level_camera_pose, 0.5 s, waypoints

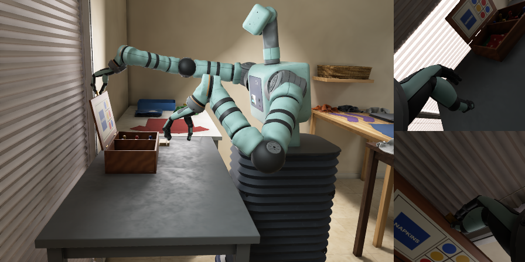R -420 164 1341, -17 98 -2, -98 -18 -8, 2, tips 13 30 105, 17 45 105, 3 45 106. L -52 268 1014, -1 100 7, 99 1 -11, 52, tips 13 -7 104, 18 -72 105, 4 -72 105. Base. Camera 478, 1 24 97, 100 -3 0
R395541585483598498402482492002t500500500i500500500m500500500 L487567503499600507599501489052t500500500i500500500m500500500 B500500500

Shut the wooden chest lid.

R404540586474597498404474493000t501512496i500493497m501492496 L487567504500600508599501489053 B501500500
